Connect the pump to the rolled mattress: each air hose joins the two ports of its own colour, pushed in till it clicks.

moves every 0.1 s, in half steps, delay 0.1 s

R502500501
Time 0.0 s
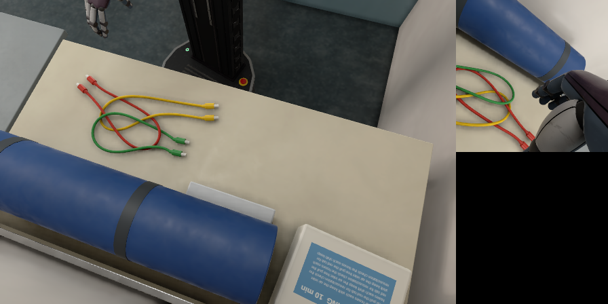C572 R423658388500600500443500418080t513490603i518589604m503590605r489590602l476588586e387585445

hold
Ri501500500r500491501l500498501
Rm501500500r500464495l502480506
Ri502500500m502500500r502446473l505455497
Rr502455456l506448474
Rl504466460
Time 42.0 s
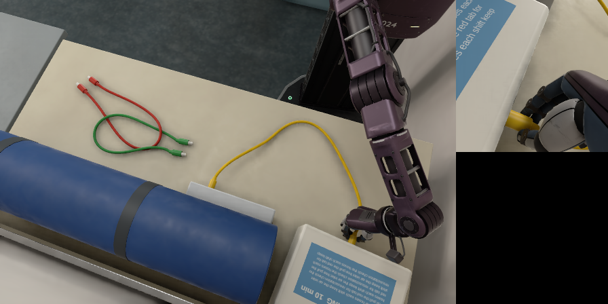C572 R568711261510592461421531553010t511531604i519554606m506552606r491536547l482535543e568649328

hold
R501502498
R506502507i499483494
R507502508t503516493i499488496m499490495r500500501l500500501
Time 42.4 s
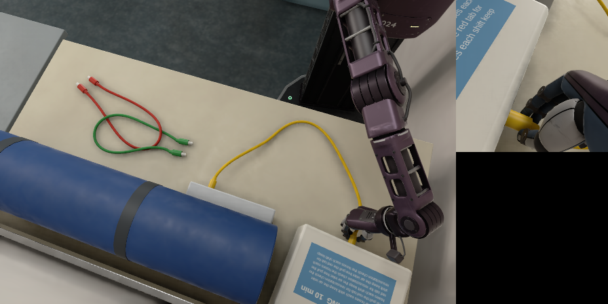C572 R568711261509591460421531553010t512530604i519554606m506552606r491536547l482535543e565646328

Rt501502498i500497498m499499498r500499505l501499505
Rt500491500i499504499m499506499l501499504
Rt500490501i500505500m499507500r500499506l501498505
R505498504t499489501i500504500m500507500l500499503
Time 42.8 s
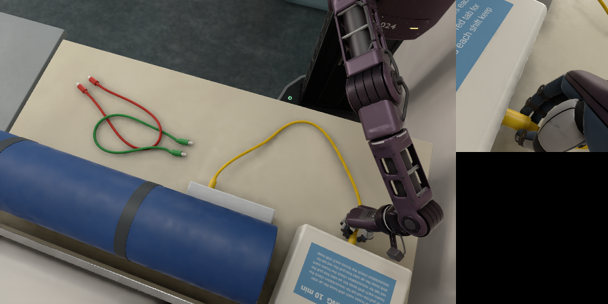C572 R568711261509591460421531553016t513526603i520556605m505555605r491535552l482534547e564645328

Rt500495501m500503501r500499503
Rt500499500l500500501
Rm500499500l500500501
hold
R501496503i500499500
R497482505500496500500
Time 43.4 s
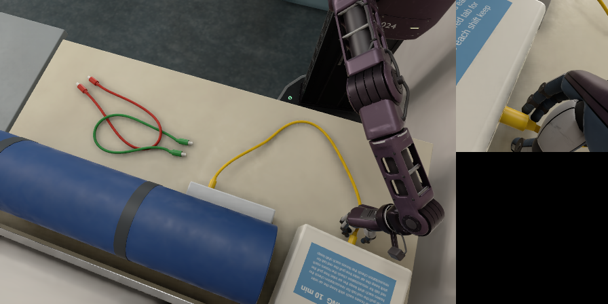C572 R568711262509591460421531553026t513520604i520559605m505559605r491534555l482533550e564645328

R493466506500492500500e471468501
R488448507501484503500e463454503
R490440511503476508500
R500446522506464512500
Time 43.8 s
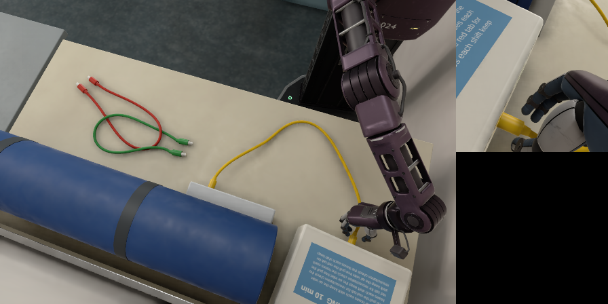C572 R566704263511592461417530547026t513520604i520558605m505559605r491534555l482533550e558636329

R514462535507454514500
R525476554504452511500
R531482566502454505500
R529488565502460501500e459450521
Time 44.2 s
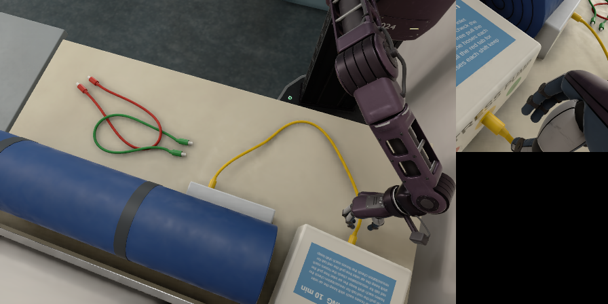C572 R569697270514594468405522521026t513520604i520558605m505559605r491534555l482533550e552622332

R523492551503470499500e465474514
R515496529500482500500e477490507
hold
hold
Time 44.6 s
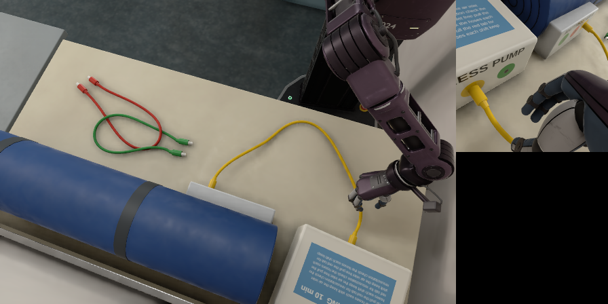C572 R573695279520594471402521503026t513520604i520558605m505559605r491534555l482533550e547619334

hold
hold
B499496499
B498486495
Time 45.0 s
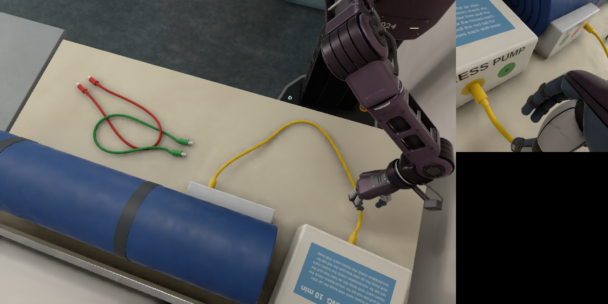C572 R573696279520594471402521503026t513520604i520558605m505559605r491534555l482533550e546619334

R498498504 B496472489
B493459484
B491450480
B491446479
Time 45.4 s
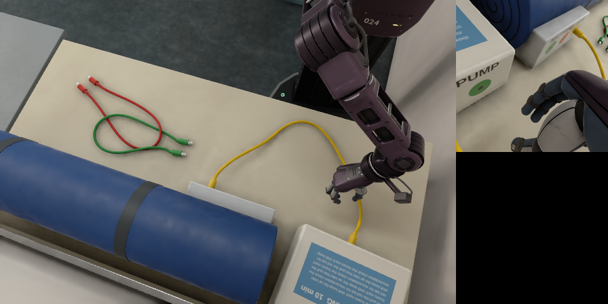C572 R552696286518594470403521507026t513520604i520558605m505559605r491534555l482533550e527619343

B491448480
B492454482
B494464485
B496476490
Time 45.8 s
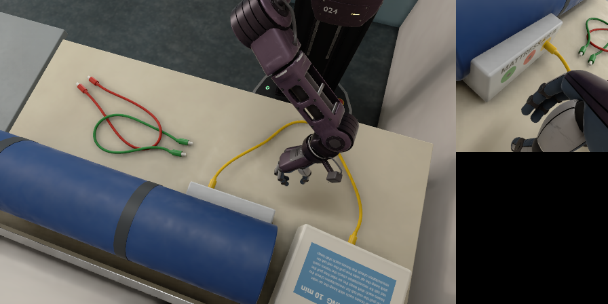C572 R525695296517594469403522512026t513520604i520558605m505559605r491534555l482533550e505619354

hold
hold
hold
hold
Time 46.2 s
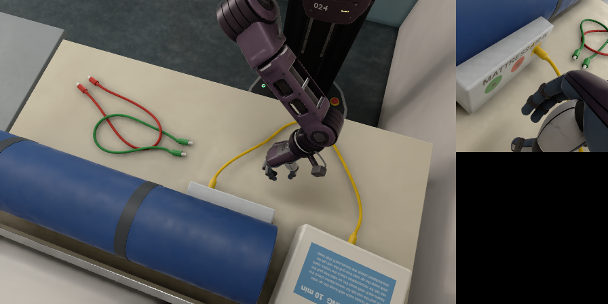C572 R524696297516594469403521513026t513520604i520558605m505559605r491534555l482533550e503619355

hold
hold
hold
hold
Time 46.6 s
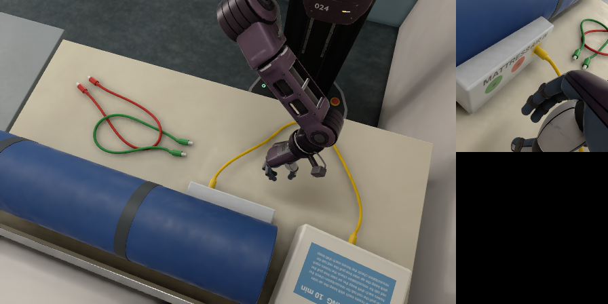C572 R523696297517594469403521513026t513520604i520558605m505559605r491534555l482533550e502619355

R485500508501492503500
R462500515500482504500
R433500526499470506500
R412502531498460508500
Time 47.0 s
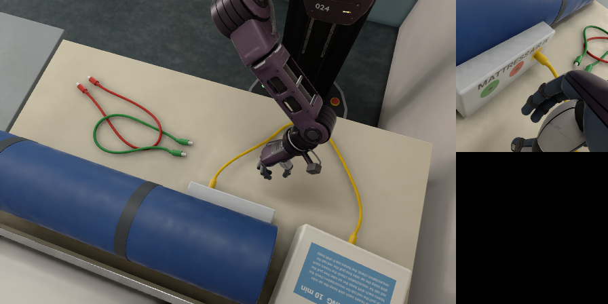C572 R516696300517594471402519502026t513520604i520558605m505559605r491534555l482533550e496617358

R396502537500454509500e391500561
R389502538499450511500e371526576
R384504540497446512500e362546594
R383504542495446511500e370558611
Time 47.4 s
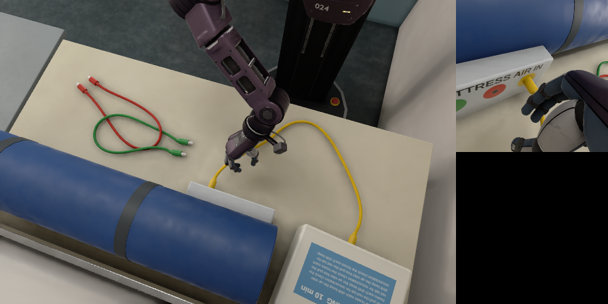C572 R494697307520595477406512469026t513520604i520558605m505559605r491534555l482533550e472620373

R385504543495446511500e384572624
R383502542494448513500e402572631
R383504542492448512500e426562633
R381504541490446511500e448548624
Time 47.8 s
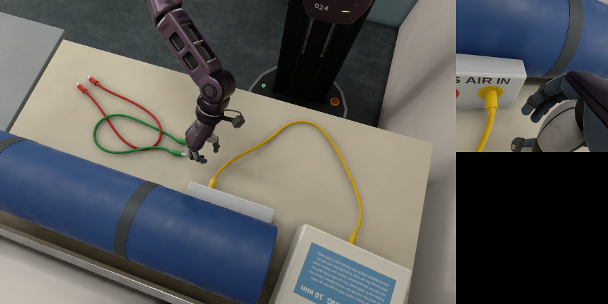C572 R470698315521596481423504437026t513520604i520558605m505559605r491534555l482533550e452633398

R383508542491446509500e464542613
R385510541492448507500e478536589
R393522538492452507500
R410532530490458506500
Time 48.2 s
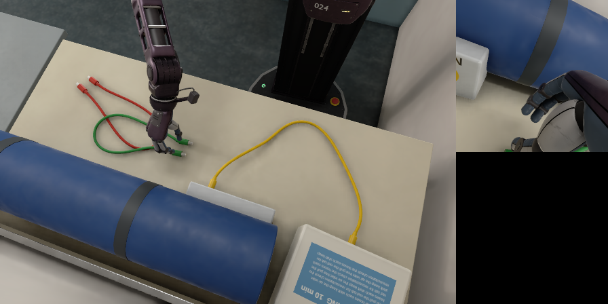C572 R448700323523596483449497414026t513520604i520558605m505559605r491534555l482533550e447641416

R438538519493472506500
R466538511496484505500
R489526504
R499510502
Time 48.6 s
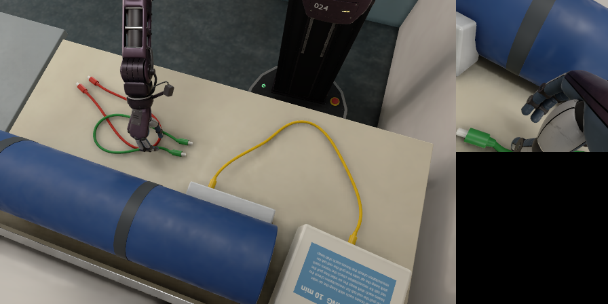C572 R438708326523596483462493408026t513520604i520558605m505559605r491534555l482533550e447644417

hold
hold
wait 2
R504498500
R507498499
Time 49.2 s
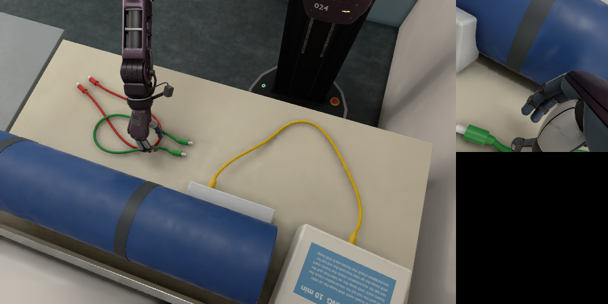C572 R438708326523596483462493408026t513520604i520558605m505559605r491534555l482533550e447644417

hold
hold
hold
R515510496500498500500
R528522491500496500500
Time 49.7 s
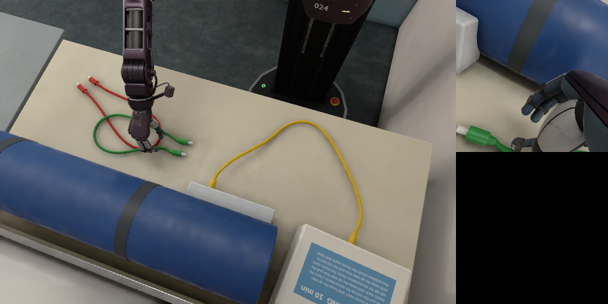C572 R439708326523596483462493408026t513520604i520558605m505559605r491534555l482533550e447644417

R536536489500494500500
R536544490
R528548493
R517546497500498500500
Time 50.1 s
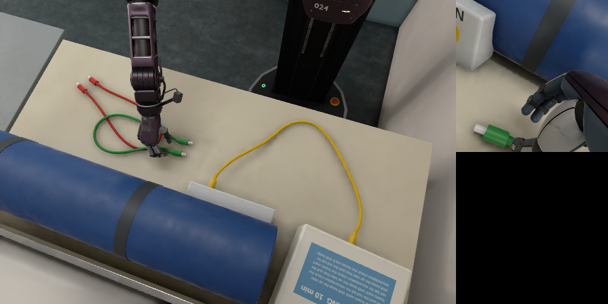C572 R445715324524596484465493407026t513520604i520558605m505559605r491534555l482533550e447646412

R509538500
R504528502
R502514501
R502504501
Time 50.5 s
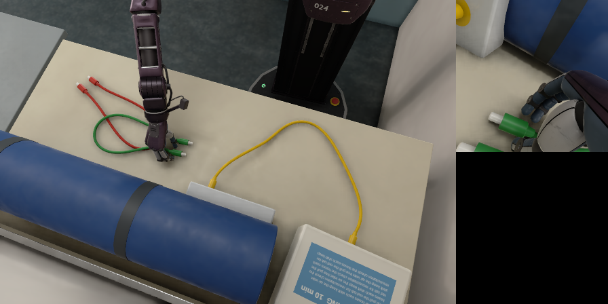C572 R446722324524596484465493406026t513520604i520558605m505559605r491534555l482533550e448648410

hold
Rt500505500i500495500m500495500
hold
Ri500494500m500495500
